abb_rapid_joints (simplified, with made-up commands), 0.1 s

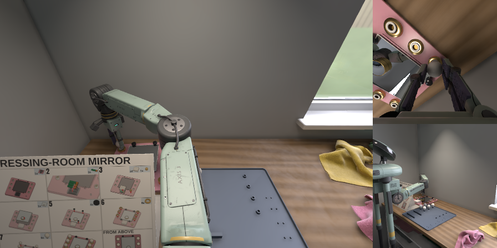R joints 1 100 -90 60 -82 95 -76, 792 323 69, 0 0 -100, 69 72 0, 34. Torso joints 601. Base. Camera 244 0 549, 83 0 -56, 0 -100 0
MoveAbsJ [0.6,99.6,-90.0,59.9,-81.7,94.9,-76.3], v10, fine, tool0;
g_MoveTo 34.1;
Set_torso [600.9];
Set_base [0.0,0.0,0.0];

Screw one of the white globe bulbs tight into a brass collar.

MoveAbsJ [0.6,100.1,-91.1,60.0,-80.7,94.2,-45.4], v50, fine, tool0;
g_MoveTo 29.5;
Set_base [-0.1,0.1,0.0];
